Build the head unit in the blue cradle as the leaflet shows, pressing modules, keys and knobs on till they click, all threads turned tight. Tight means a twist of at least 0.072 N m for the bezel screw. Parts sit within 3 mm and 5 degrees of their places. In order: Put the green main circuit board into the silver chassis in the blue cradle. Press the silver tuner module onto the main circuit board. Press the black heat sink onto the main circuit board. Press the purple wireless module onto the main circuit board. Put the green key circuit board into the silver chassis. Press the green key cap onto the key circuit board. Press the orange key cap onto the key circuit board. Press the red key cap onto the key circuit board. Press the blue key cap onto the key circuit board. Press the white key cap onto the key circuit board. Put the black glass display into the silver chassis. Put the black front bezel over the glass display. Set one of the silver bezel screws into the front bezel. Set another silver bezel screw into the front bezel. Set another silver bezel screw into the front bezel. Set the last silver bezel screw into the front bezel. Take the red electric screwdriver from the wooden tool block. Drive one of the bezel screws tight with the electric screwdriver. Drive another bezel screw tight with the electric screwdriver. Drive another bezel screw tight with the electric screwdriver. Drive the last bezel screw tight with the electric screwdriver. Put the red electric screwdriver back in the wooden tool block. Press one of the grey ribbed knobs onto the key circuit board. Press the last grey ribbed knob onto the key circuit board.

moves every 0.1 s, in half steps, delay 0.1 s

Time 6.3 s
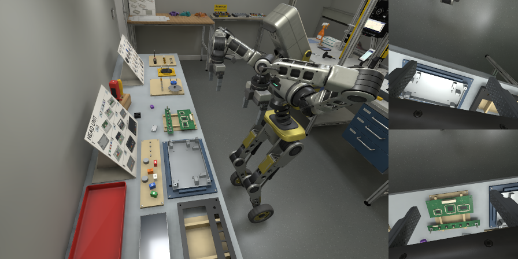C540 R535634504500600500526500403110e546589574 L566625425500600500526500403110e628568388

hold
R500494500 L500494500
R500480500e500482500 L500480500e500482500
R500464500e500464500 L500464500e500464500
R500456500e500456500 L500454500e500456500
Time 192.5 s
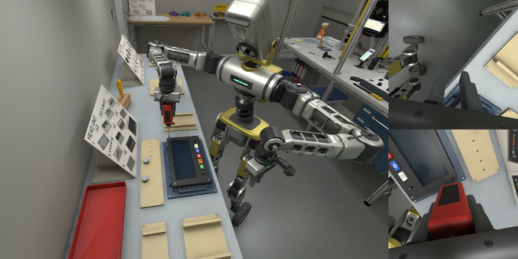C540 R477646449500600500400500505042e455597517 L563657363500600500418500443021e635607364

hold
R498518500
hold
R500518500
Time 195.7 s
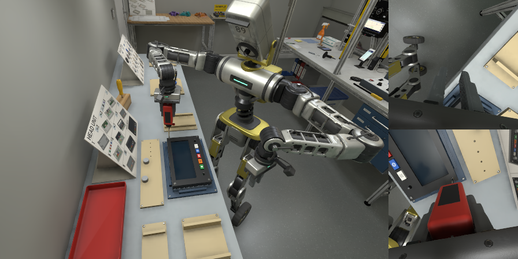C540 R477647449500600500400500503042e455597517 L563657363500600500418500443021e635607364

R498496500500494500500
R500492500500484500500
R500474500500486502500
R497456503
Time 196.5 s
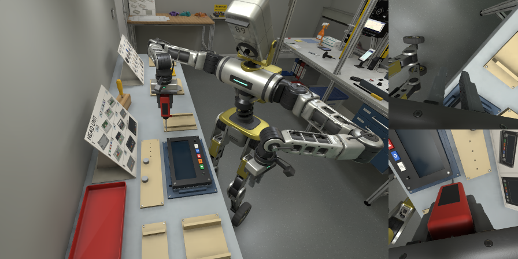C540 R472636453500600500400500495042e456594522 L563657363500600500418500443021e635607364

R430476557500502500500
R427482560500504500500
R423488563500506500500e518504553
R422492566
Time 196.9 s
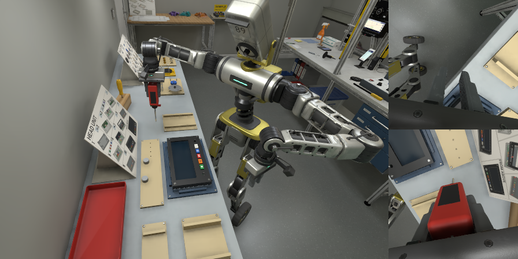C540 R457630465500600500400500496042e459596534 L563657363500600500418500443021e635607364

R422492566500502502500
R421494564500504502500
R421494564
R421494564500502500500
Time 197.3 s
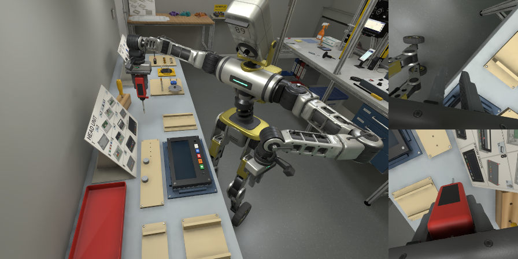C540 R437629482500600500400500500042e463599545 L563657363500600500418500443021e635607364

R422494566500502500500
R422494566500504502500
R421496564
R421498562500504502500
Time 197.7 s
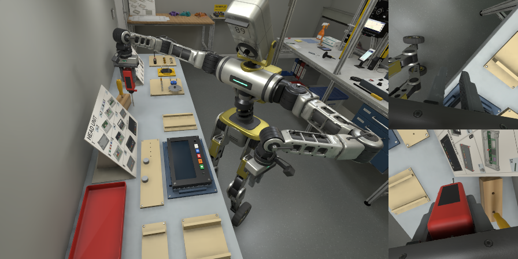C540 R422628495500600500400500502042e464600547 L563657363500600500418500443021e635607364

R423502561
R425506561502504501500e491486480
R428514556
R434520550500502502500
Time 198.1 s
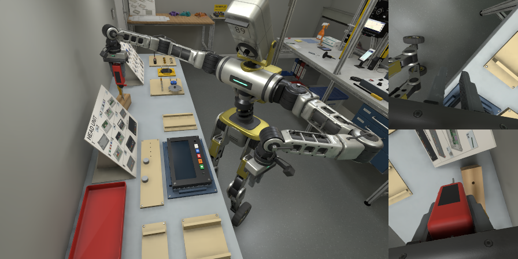C540 R405629509501600500400501504042e462598544 L563657363500600500418500443021e635607364

R444532541
R458540531
R475540517
R490534502
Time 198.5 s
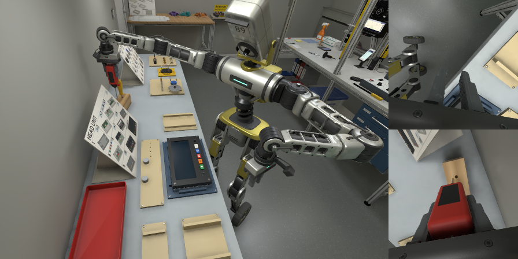C540 R393636519500600500400500505042e460598538 L563657363500600500418500443021e635607364

R498520499
hold
hold
hold
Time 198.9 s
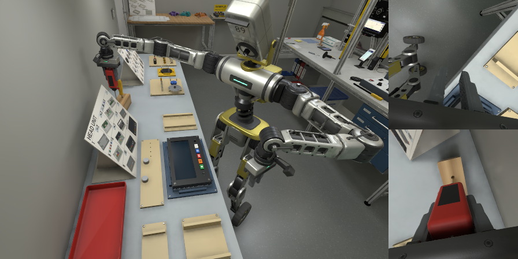C540 R391641520500600500400500505042e460599538 L563657363500600500418500443021e635606364

hold
R500508500
R500520500
R500526502
R500528502
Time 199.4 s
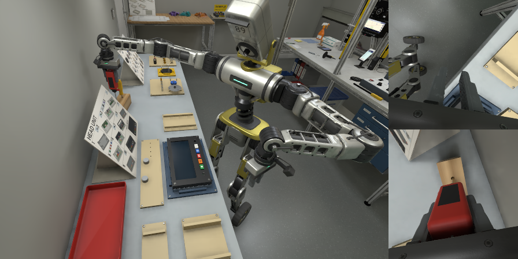C540 R391644520500600500400500505042e460600539 L563657363500600500418500443021e635606364

R500536500
R500546500
R500546500
R500540500
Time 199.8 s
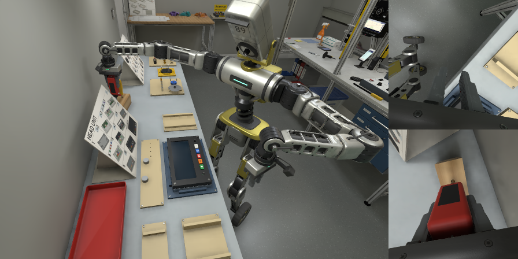C540 R391653520500600500400500505042e460603540 L563657363500600500418500443021e635606364

R500530500
R500520500
R500510500
hold
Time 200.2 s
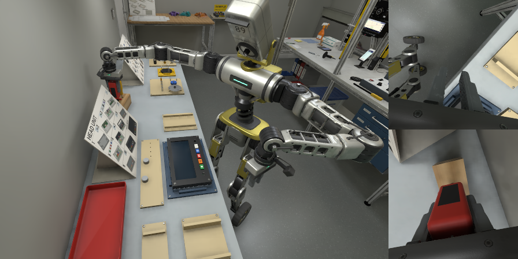C540 R391660520500600500400500505042e460605540 L563657363500600500418500443021e635606364

hold
R500500500500500500523
hold
hold
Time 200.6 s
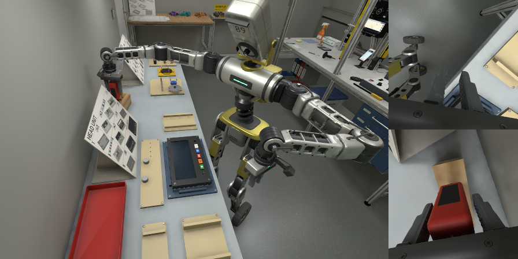C540 R391660520500600500400500505065e460606540 L563657363500600500418500443021e635606364

hold
R500488500
R500466500
R500444500
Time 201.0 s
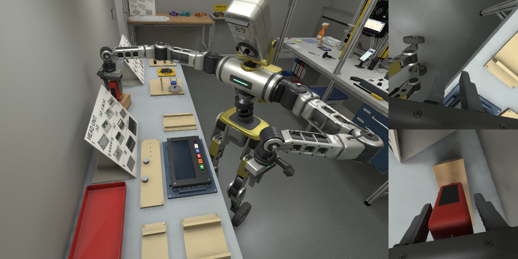C540 R391658520500600500400500505065e460605540 L563657363500600500418500443021e635607364

R500426500
R502422493
R510428483
R522448465
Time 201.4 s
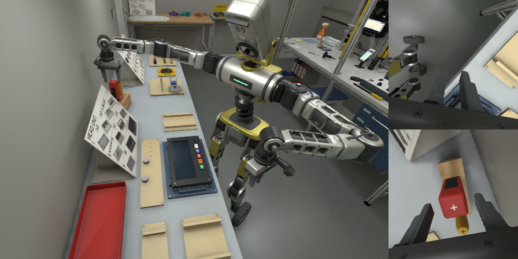C540 R392642519500600500400500505065e460601539 L563657363500600500418500443021e635606364

R536472439500498500500
R546496422500496500500
R549512419500494498500e504500507
R551520417500492498500
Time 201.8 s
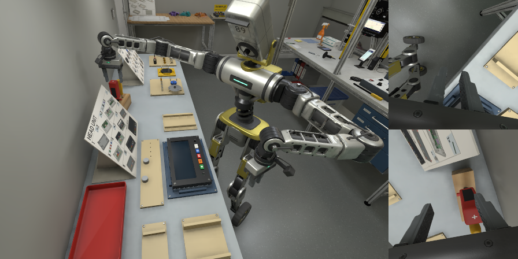C540 R401638503500600500400500502065e461600540 L563657363500600500418500443021e635606364

R550526413500492498500
R550532413500492498500
R550532413498494500500
R552534414498494500500
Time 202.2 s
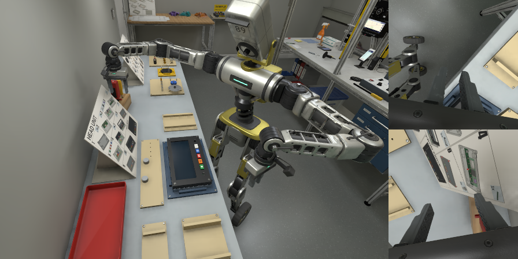C540 R411643486500600501400500497065e460601538 L563657363500600500418500443021e635606364

R552534414500494498500
R550534413500494498500
R550532413
R550532415498496500500e490498453
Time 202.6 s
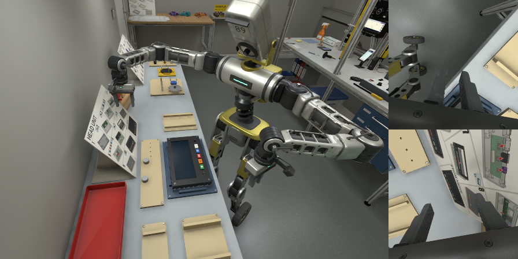C540 R423651467500600500400500493065e457602531 L563657363500600500418500443021e635606364

R550532415500494500500e489502443
R550532415500492500500e490510438
R550536415500492500500e494512437
R551538417498492500500e498512435
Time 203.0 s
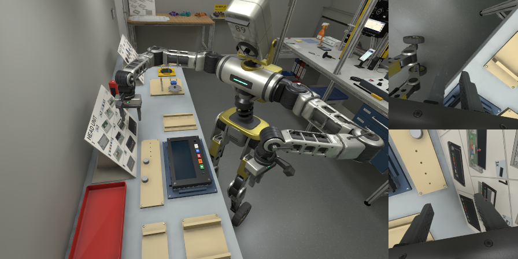C540 R434658447500600500401500488065e455604518 L563657363500600500418500443021e635606364

R548540420498492500500e499516432
R546542422500492500500e505516431
R543546427
R539550434
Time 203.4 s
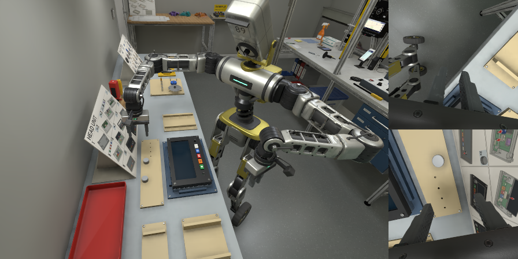C540 R446669428500600501402500482065e456608499 L563657363500600500418500443021e635607364

R533554444
R523554459
R512548476
R506532490
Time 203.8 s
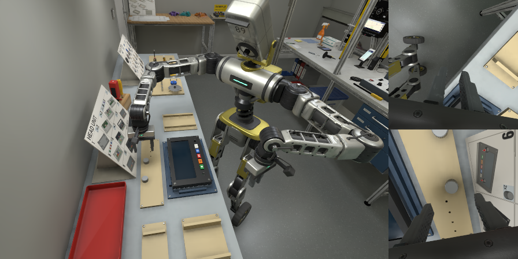C540 R451679419500600501402500482065e458612490 L563657363500600500418500443021e635607364

R503514497
hold
hold
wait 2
R498518500500500500475
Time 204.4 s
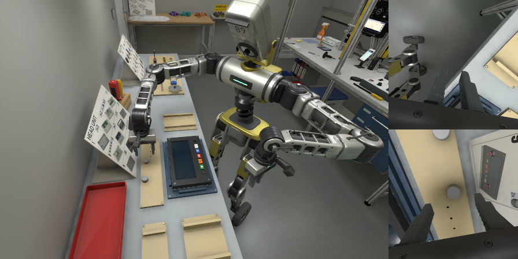C540 R452682418500600500402500482065e459614489 L563657363500600500418500443021e635607364

R498536500
R500544502
R500544500
R500542500
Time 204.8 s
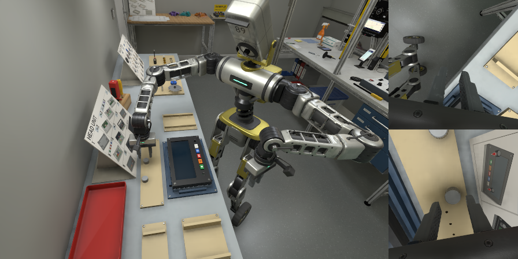C540 R451688418500600500402500483040e459617488 L563657363500600500418500443021e635607364

R500534500
R500520500
hold
hold
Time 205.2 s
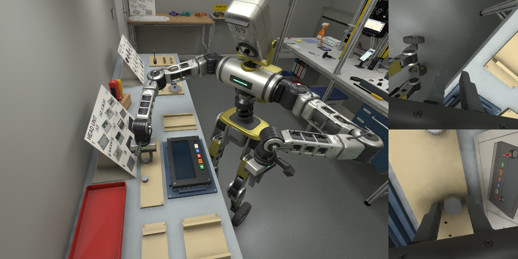C540 R451696418500600500402500482040e460621487 L563657363500600500418500443021e635607364

hold
R500500500
hold
hold
R500500500500500498460
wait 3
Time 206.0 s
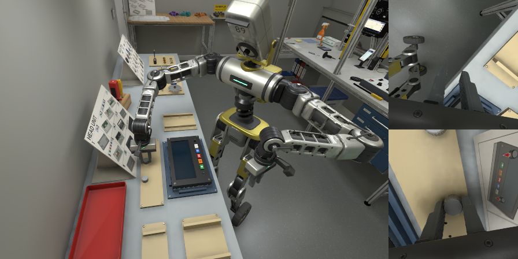C540 R451696418501600500402501482026e460621487 L563657363500600500418500443021e635607364

R502490501
R502470501
R514450507
R538442519
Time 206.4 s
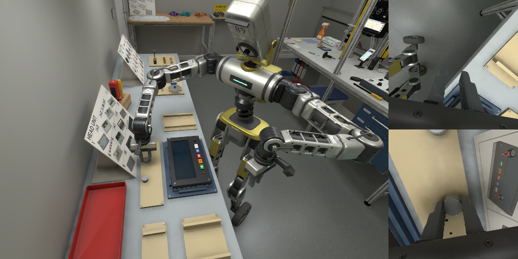C540 R452693418501600500402501482026e460620488 L563657363500600500418500443021e635607364

R557444529
R569452534
R578462538
R583468541e492476527
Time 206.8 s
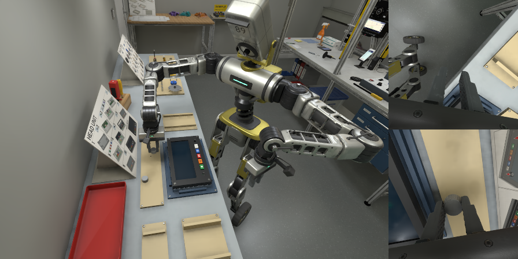C540 R463681424500600499402500482026e457614495 L563657363500600500418500443021e635607364

R585470542e495478520
R588472544
R589476541
R590480543
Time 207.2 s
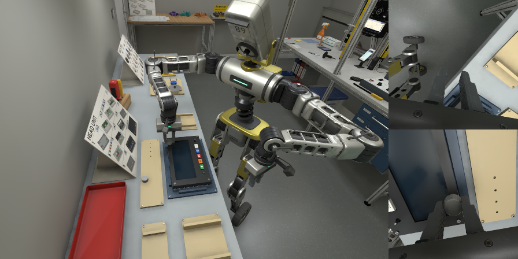C540 R482674433500600499402500482026e455610500 L563657363500600500418500443021e635607364

R589486541
R585492540
R575506536
R564524531
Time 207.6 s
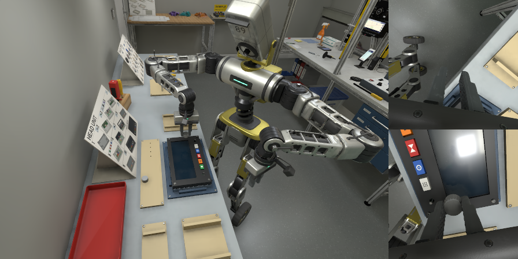C540 R501671442500600500402500482026e456609499 L563657363500600500418500443021e635607364

R543534522
R519536510
R505530503
R500514500
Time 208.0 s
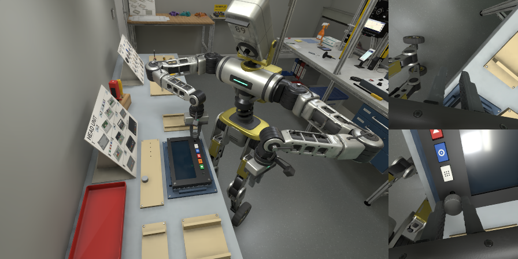C540 R510677447501600500402501482026e457614495 L563657363500600500418500443021e635607364

hold
hold
hold
hold
R500510498
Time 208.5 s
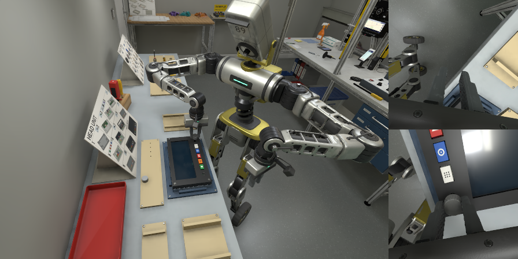C540 R510679447501600500402501482026e457615495 L563657363500600500418500443021e635607364

R501520498
R501520498499498502500
R500514500
R500514500500500500500
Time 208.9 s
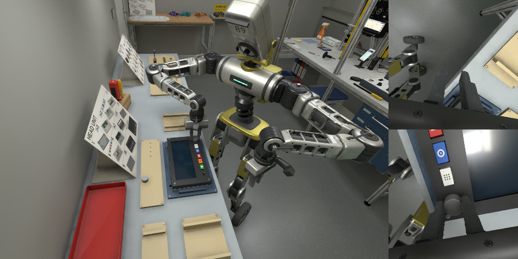C540 R511682447500600499402500482026e457617494 L563657363500600500418500443021e635607364

R500518500e501504498
hold
hold
hold
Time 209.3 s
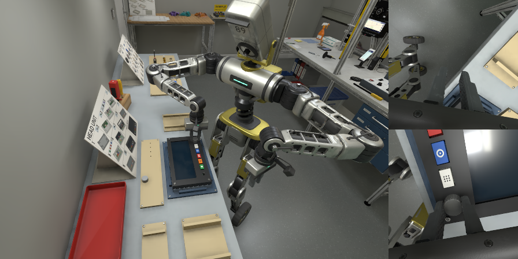C540 R511684447500600500402500482026e457617494 L563657363500600500418500443021e635607364

R500510500
R500514500
R500520500
R500524498
hold
R500518500
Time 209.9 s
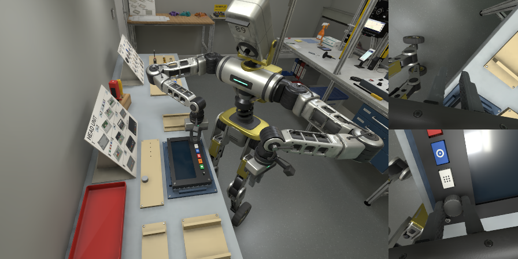C540 R511685447500600499402500482027e457618494 L563657363500600500418500443021e635607364

R500508500
R500500500
R500498500
hold
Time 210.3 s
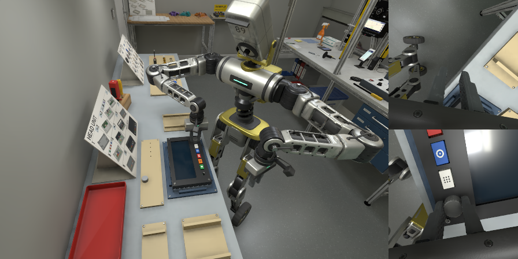C540 R511685447500600500402500482026e457618494 L563657363500600500418500443021e635607364

hold
hold
R500498500500500500514
hold
hold
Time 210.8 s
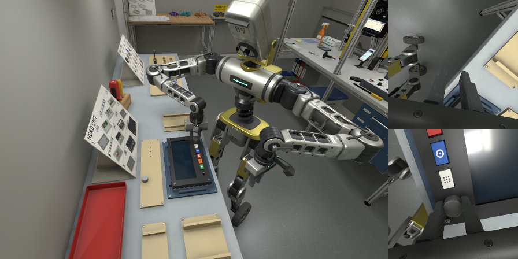C540 R511685447500600500402500482026e457618494 L563657363500600500418500443021e635607364

hold
R498498500
R500486500
R500470500
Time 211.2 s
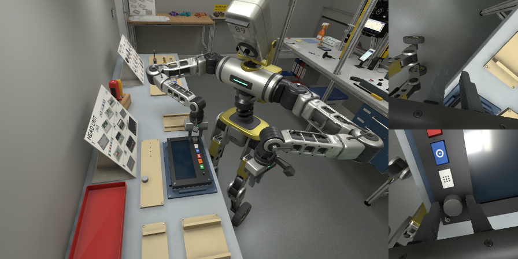C540 R511684447500600500402500482040e457618494 L563657363500600500418500443021e635607364

R500454500
R500448500
R500456500
R500468500
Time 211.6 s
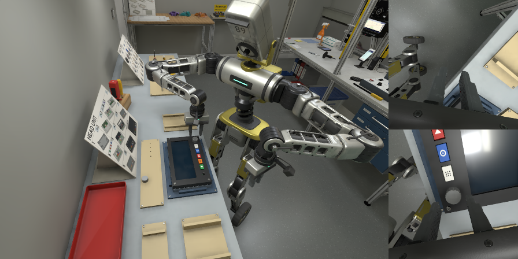C540 R511674447500600500402500482040e457613494 L563657363500600500418500443021e635607364

R500484500
hold
R500500500
hold
B500500501
B500500510
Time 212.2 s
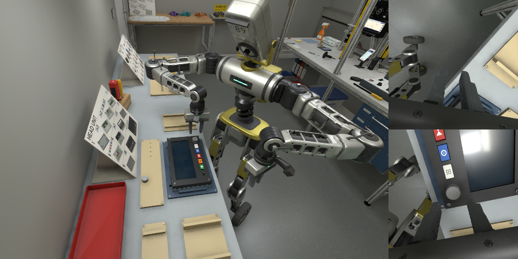C540 R511671447500600500402500482040e457611494 L563657363500600500418500443021e635607364

B499500527
L502500500 B498500544
L504500499 B497500555
R502500500 B497500558
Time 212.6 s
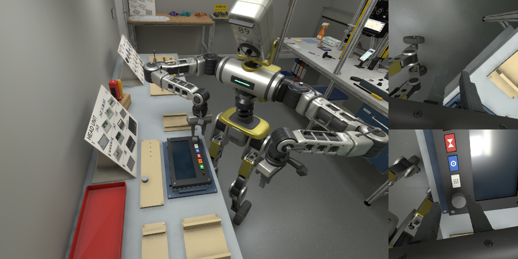C540 R516671440500600500405500470040e456611480 L578657363500600500425500434021e650607373

B497500553
B498500542
B499500526
hold
